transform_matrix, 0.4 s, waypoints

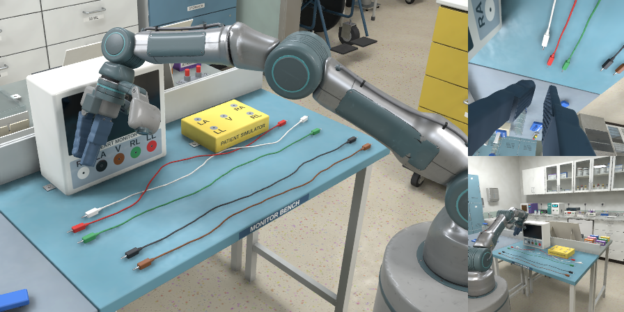R 537 606 155, -22 47 -86, -95 -31 8, 17. Base. Camera -559 832 805, 76 -40 -50, -45 -89 3
matrix: 0.230 -0.947 -0.224 0.537 -0.828 -0.311 0.466 0.606 -0.511 0.079 -0.856 0.155; gripper: 0.017
base: 0.000 0.000 0.000

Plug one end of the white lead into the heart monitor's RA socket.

matrix: 0.230 -0.947 -0.225 0.539 -0.828 -0.311 0.466 0.606 -0.511 0.079 -0.856 0.100
